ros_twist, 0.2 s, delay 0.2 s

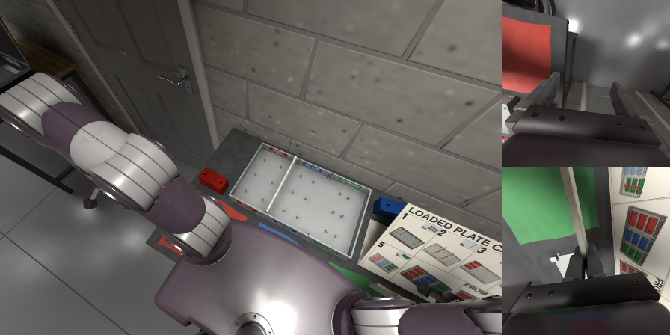R 202 -417 120, 0 -1 -100, 100 -4 0, 12. L 72 546 164, 0 0 -100, 0 100 0, 94. Base. Camera -1 33 876, 45 24 -86, 48 -88 0

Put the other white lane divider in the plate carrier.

right_twist: {linear: {x: 0.070, y: 0.201, z: 0.010}, angular: {x: 0.00, y: 0.00, z: 0.00}}
right_gripper: {position: 0.000}
left_twist: {linear: {x: 0.000, y: 0.003, z: -0.001}, angular: {x: 0.00, y: 0.00, z: 0.00}}
left_gripper: {position: 0.094}
cmd_vel: {linear: {x: 0.000, y: 0.000}, angular: {z: 0.00}}
